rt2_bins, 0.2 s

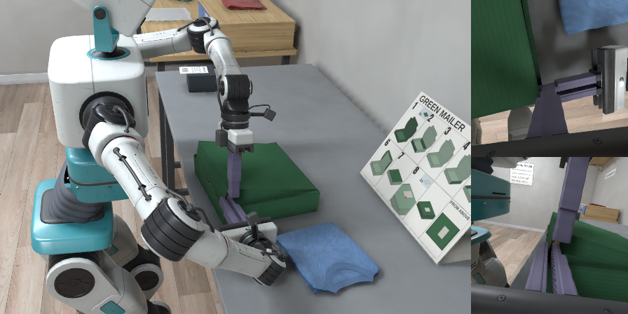R 319 -196 80, -9 100 -3, 100 9 -1, 7. L 334 -205 115, -5 -23 -97, 9 -97 22, 0. Base. Camera 40 -1216 824, 24 83 -50, 96 -26 3

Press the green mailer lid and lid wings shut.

0 128 127 128 128 128 128 238 128 130 128 128 128 128 254 128 128 128
